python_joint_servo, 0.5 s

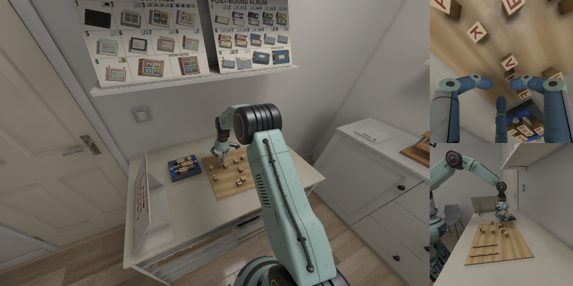R joints 9 47 76 2 51 -121, 596 -97 73, 1 1 -100, -35 94 0, 33, tips 0 -24 132, 21 12 132, -21 12 133. Torso joints 311. Base. Camera 47 177 722, 70 -29 -65, -39 -92 0
arm.servo_j([0.163, 0.824, 1.332, 0.030, 0.893, -2.111])
arm.gripper.move(0.033)
arm.move_thumb(0.000, -0.024, 0.132)
arm.move_index(0.021, 0.012, 0.132)
arm.move_middle(-0.021, 0.012, 0.133)
torso.move(0.311)
base.move(0.000, 0.000, 0.000)

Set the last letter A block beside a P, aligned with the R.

arm.servo_j([0.376, 0.893, 1.220, 0.052, 0.942, -1.982])
arm.move_thumb(0.000, -0.025, 0.132)
arm.move_middle(-0.021, 0.012, 0.132)
